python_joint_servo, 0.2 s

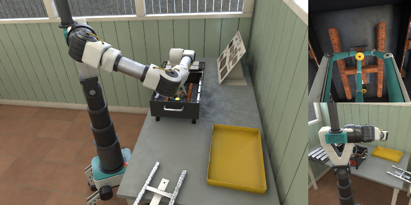R joints 63 33 -80 92 -113 86 122, 488 -74 86, -1 0 -100, -42 91 0, 21, tips 0 -16 199, 14 9 199, -16 7 199. Torso joints 456. Base. Camera 73 -1204 908, 19 80 -57, 95 -28 -9
arm.servo_j([1.103, 0.584, -1.388, 1.605, -1.964, 1.504, 2.132])
arm.gripper.move(0.021)
arm.move_thumb(0.000, -0.016, 0.199)
arm.move_index(0.014, 0.009, 0.199)
arm.move_middle(-0.016, 0.007, 0.199)
torso.move(0.456)
base.move(0.000, 0.000, 0.000)

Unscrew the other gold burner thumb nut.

arm.servo_j([1.157, 0.585, -1.463, 1.604, -1.924, 1.464, 1.412])
arm.gripper.move(0.006)
arm.move_thumb(0.000, 0.002, 0.192)
arm.move_index(-0.008, -0.006, 0.189)
arm.move_middle(0.009, -0.003, 0.189)
